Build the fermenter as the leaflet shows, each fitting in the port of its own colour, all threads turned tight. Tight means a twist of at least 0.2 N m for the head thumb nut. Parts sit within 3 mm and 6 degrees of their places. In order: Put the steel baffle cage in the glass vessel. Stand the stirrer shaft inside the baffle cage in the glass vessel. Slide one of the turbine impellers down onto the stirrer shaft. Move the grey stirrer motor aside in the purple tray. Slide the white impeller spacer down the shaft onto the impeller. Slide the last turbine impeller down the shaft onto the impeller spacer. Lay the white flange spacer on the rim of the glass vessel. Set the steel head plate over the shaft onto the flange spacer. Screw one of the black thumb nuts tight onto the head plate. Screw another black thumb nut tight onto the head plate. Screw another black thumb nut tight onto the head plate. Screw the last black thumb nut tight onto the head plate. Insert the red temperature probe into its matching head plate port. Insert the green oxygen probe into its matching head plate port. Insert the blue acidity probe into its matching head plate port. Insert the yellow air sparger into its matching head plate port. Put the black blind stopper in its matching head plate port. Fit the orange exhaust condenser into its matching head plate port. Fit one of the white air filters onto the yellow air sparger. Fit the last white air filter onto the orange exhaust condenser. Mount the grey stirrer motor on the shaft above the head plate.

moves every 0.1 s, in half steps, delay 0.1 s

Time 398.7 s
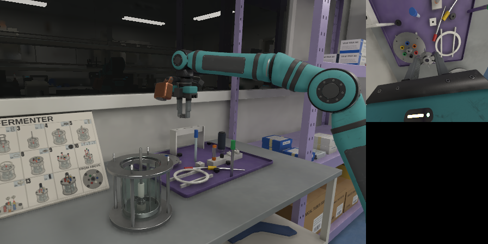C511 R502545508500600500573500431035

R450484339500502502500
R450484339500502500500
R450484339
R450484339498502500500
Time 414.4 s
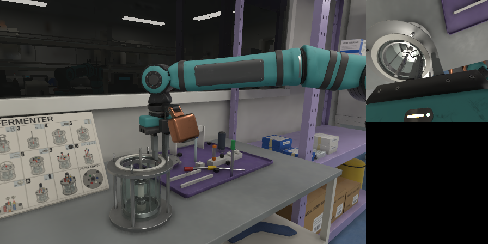C511 R486562429502600502583497555022

R500460530500502502500
R496456568500512502500
R492466605500522502500
R488488635498536500500
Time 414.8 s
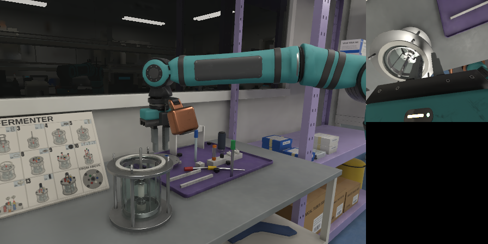C511 R485557435501600502585498553022

R487506649500546500504
R487520653500552500500
R489528653500554502500
R489532653500556502500
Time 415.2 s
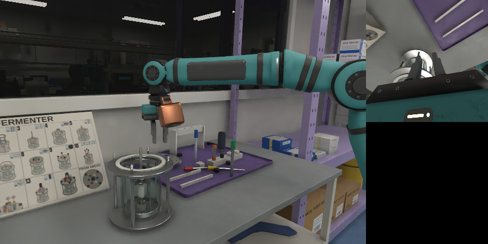C511 R482559459502600500595498530026

R487536653500556502504
R487538653502556502500
R487540651502556502500
R487542651502556502500
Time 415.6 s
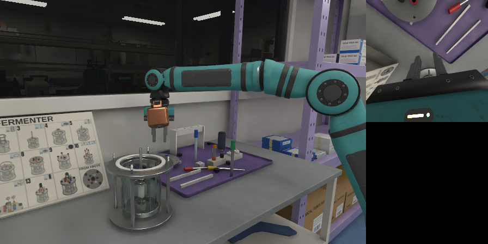C511 R480565484501600500600499499030

R487542649500556502504
R486546645500552502500
R488550637502548502500
R491552617502536502500
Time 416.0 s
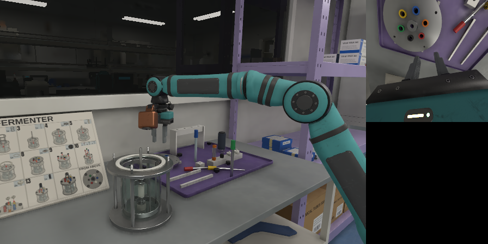C511 R477572508500600499595499468034

R494550595502524502500
R496544564
R498536538
R501522518
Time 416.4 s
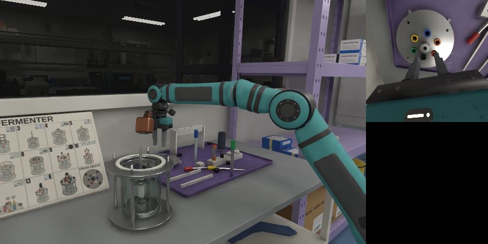C511 R475581523500600500590500455034

hold
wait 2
R502498500
hold
R502508500
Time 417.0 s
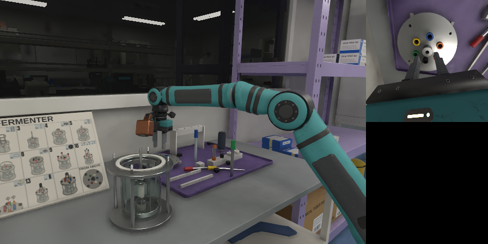C511 R475583524500600500589501455034

R502526498500502500500
R502544498
R502556498
R502554500
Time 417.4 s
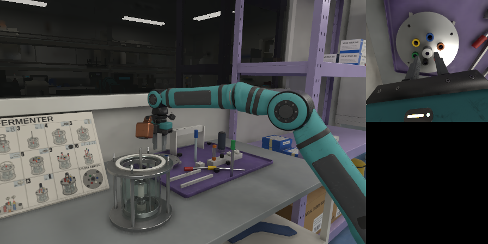C511 R475587524500600500589500455034

R502544500
R502528500
hold
hold
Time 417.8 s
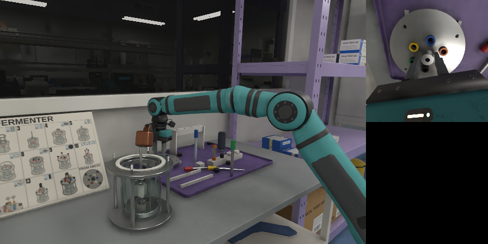C511 R475595524500600500589500455034

hold
hold
R504498500500500500466
hold
hold
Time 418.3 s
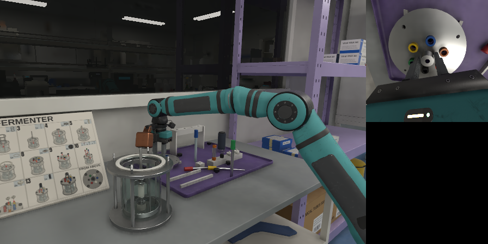C511 R475596524500600500589500455027

hold
R502492498
R502482494
R501466482
R502446466
R501426448
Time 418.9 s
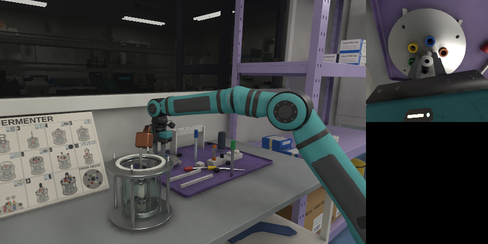C511 R475595523500600500589500454028

R502402434
R499402422
R499406414
R501412410
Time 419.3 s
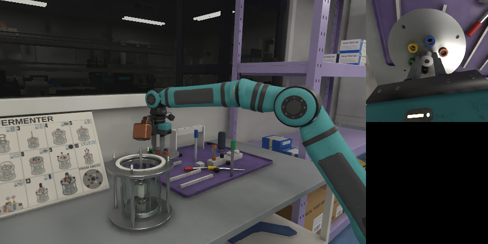C511 R475583512500600500589500454028

R500416406
R500416406500502502500
R500418404
R500418404
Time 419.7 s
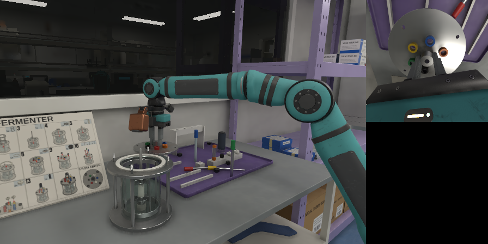C511 R474571497500600500589500454028

R500420404
R500420404500502500500
R500422404
R498422404
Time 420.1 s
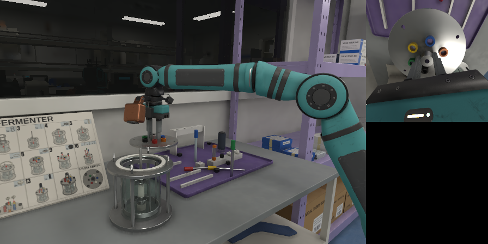C511 R474560481500600500588500453028

R498420402
R498420404
R500420404
R500420404500502502500
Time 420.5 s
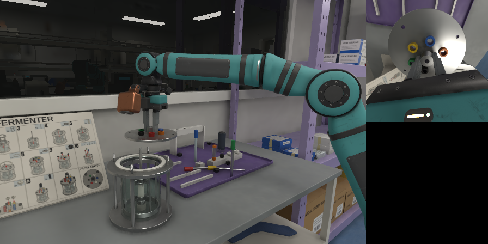C511 R473550466500600500588500453028

R500422404
R500422402
R500424402
R500424400
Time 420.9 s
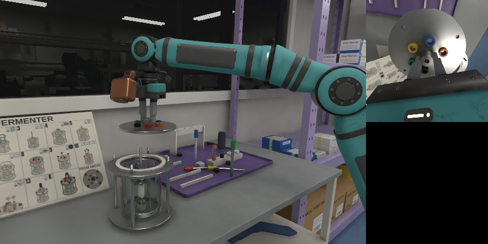C511 R473539450500600500588500452028

R500428400500502500500
R498434396
R500446392
R500470400
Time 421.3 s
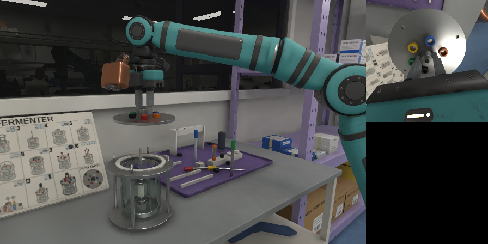C511 R473530434500600500587500451028

R501504414
R500534438
R502554466
R503556484
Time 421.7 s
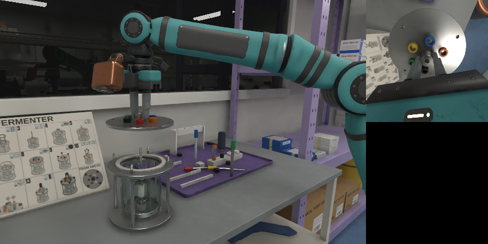C511 R472532420500600500587501451028

R504552496
R504540500
R504528500
R504514500
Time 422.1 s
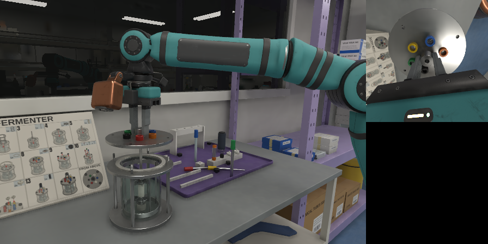C511 R472543419500600500587500451028

hold
hold
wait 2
R502490500
R502494500
